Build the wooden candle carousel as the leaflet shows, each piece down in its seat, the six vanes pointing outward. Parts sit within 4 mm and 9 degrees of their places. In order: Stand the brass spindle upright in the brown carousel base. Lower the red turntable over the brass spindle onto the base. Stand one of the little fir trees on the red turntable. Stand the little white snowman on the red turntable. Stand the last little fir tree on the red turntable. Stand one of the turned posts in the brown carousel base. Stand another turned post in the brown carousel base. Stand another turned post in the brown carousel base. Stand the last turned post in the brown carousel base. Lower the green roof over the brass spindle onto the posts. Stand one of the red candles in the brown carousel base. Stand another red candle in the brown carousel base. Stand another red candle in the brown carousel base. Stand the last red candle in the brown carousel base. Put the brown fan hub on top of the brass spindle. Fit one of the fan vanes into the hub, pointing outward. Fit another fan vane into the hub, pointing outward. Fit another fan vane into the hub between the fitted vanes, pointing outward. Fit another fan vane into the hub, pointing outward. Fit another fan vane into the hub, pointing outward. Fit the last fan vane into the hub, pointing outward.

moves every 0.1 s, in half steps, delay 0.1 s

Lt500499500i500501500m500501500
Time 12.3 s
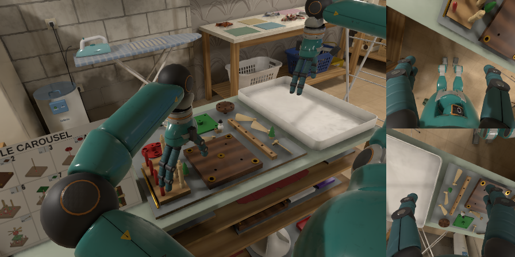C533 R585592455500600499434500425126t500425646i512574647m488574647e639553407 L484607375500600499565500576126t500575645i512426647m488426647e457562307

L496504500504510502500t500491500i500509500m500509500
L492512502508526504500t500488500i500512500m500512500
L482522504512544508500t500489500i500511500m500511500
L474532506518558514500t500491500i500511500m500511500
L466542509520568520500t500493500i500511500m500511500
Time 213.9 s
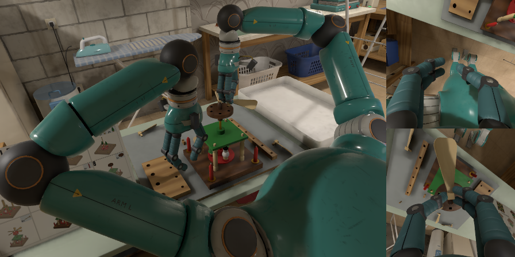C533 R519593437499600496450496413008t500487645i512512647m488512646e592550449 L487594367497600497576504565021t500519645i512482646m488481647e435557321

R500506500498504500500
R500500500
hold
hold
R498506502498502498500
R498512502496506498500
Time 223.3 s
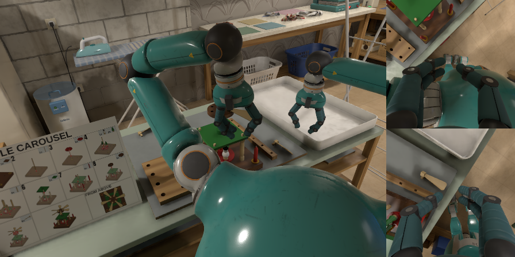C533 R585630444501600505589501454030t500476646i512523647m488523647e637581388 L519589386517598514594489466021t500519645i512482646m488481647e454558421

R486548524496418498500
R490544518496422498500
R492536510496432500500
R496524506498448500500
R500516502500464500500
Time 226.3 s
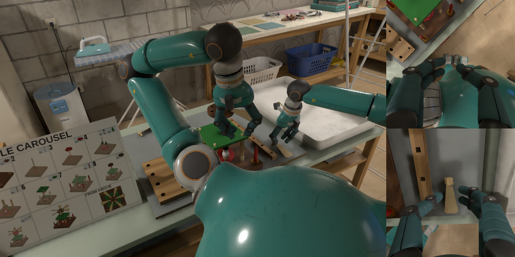C533 R570651454492598519590499544030t500476646i512523647m488523647e631595393 L519589386517598514594489466021t500519645i512482646m488481647e454558421

R498524502500498500500
R500520502
R500512500
hold
hold
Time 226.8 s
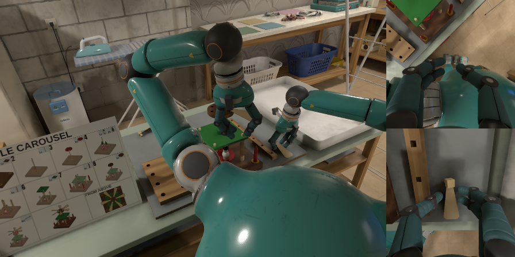C533 R570657454491598518588499547030t500476646i512523647m488523647e631598393 L519589386517598514594489466021t500519645i512482646m488481647e454558421

R500500500t500505500i500495500m500495500
Ri500494500m500494500
Rt500506500
Rt500505500i500494500m500494500
Rt500505500i500494500m500494500
Rt500501500i500494500m500499500
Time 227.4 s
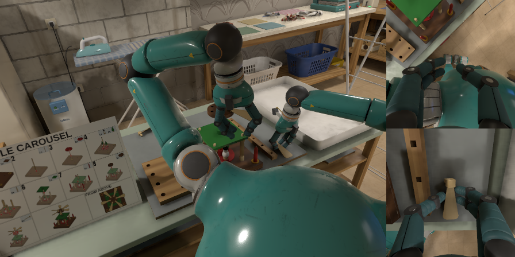C533 R570657454491598518588499547017t500482646i512516647m488517647e631598393 L519589386517598514594489466021t500519645i512482646m488481647e454558421

Ri500494499
Rt500505498i500497498m500495498
Rt500509497i500497498m500493498
hold
hold
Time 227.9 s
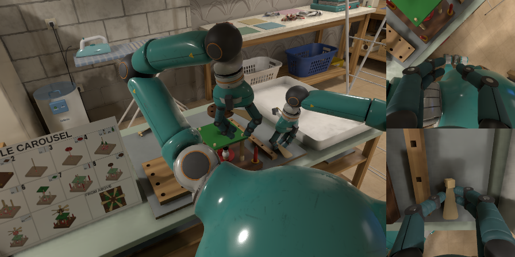C533 R570657454491598518588499547015t500483646i512514647m488516647e631598393 L519589386517598513594489466021t500519645i512482646m488481647e454558421

Rt500507498i500496499
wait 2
R500478500
R500456500500498500500
R496446502504486496500
R490444502506470490500
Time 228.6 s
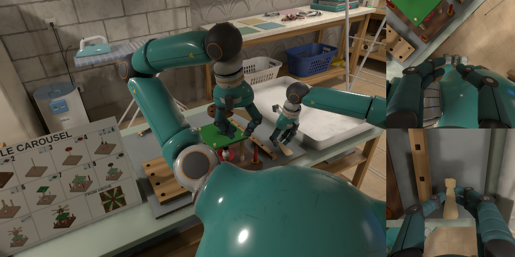C533 R570652454491598518588499547015t500484646i512514647m488516647e630596393 L519589386517598513594489466021t500519645i512482646m488481647e454558421

R478430498510450482500
R466416497512436478500
R454406493512430478500
R446400489512430478500
R440400487512436482500
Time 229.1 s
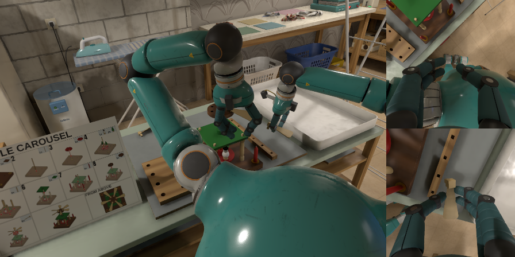C533 R563632453496597524555482582015t500484646i512514647m488516647e623584394 L519589386517598513594489466021t500519645i512482646m488481647e454558421

R434404483510440486500
R430406481510444488500
R426410481510448490500
R422416479512448494500
R418424481514446498500
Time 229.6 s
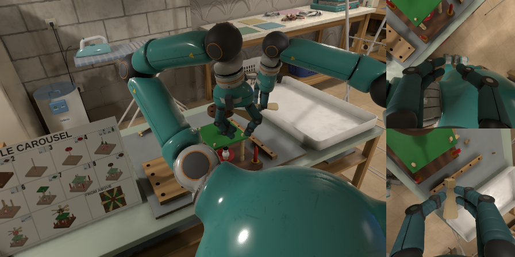C533 R546608449495595531505469595015t500484646i512514647m488516647e609570392 L519589386517598513594489466021t500519645i512482646m488481647e454558421

R426448487516444500500
R438474495516448500500
R462504505514464502500 L500500500
R482524508508480502500
R496520506
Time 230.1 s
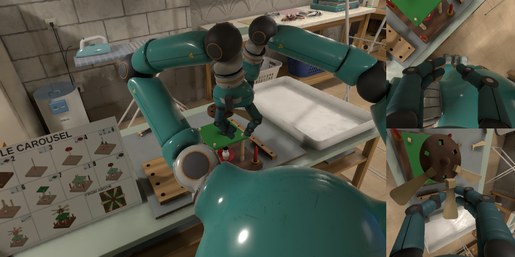C533 R526594446479590538459457580015t500484646i512514647m488516647e601566391 L519589385517598513594489466021t500519645i512482646m488481647e454558421

R498508502
hold
hold
R502506500502500500500
R502514500504502498500
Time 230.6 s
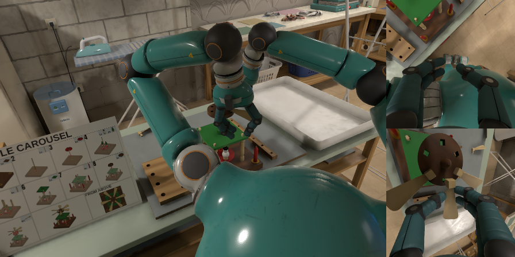C533 R525597447477590538456456578015t500484646i512514647m488516647e602568392 L519589385517598514594489466021t500519645i512482646m488481647e454558420

R502514500
R500512500
hold
hold
hold
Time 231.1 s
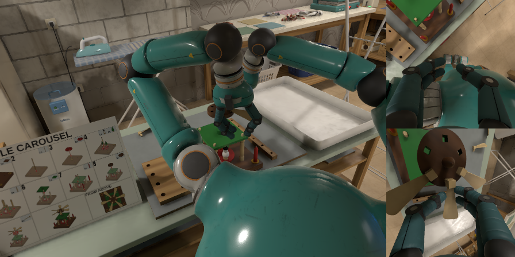C533 R526600447478589540456455578015t500484646i512514647m488516647e603569392 L519589385517598514594489466021t500519645i512482646m488481647e454558420

R500506500
R500512500
R500512500
R500510500
R500506500
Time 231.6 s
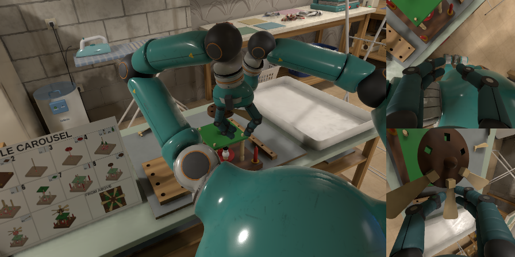C533 R525602447478589540456455578015t500484646i512514647m488516647e603570393 L519589386517598513594489466021t500519645i512482646m488481647e454558420

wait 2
Rt500505498m500494498
Rt500502499i500498499m500498499
Rt500499500i500501500m500501500
Rt500498500i500502500m500502500
Rt500497500i500504500m500503500
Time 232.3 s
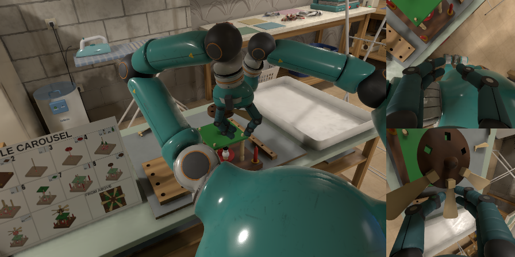C533 R526602447478589540456455578016t500483646i512514647m488517647e603570393 L519589385517598514594489466021t500519645i512482646m488481647e454558420

Rt500496500i500504500m500504500
Rt500496500i500506500
Ri500504500
Rm500501499
Rt500500499m500500499
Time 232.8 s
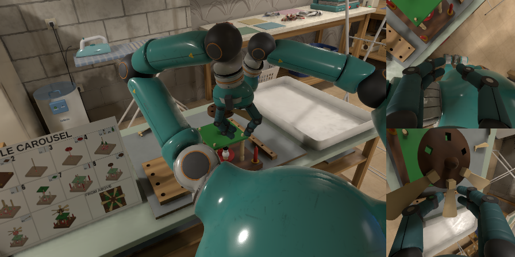C533 R526603447478589540456455578025t500478646i512520647m488521648e603570393 L519589385517598514594489466021t500519645i512482646m488481647e454558420

hold
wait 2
R504476496 Lt500503500i500497500m500497500
R508452488 Lt500504500i500496500
R524446480496506498500
R544456471490512498500
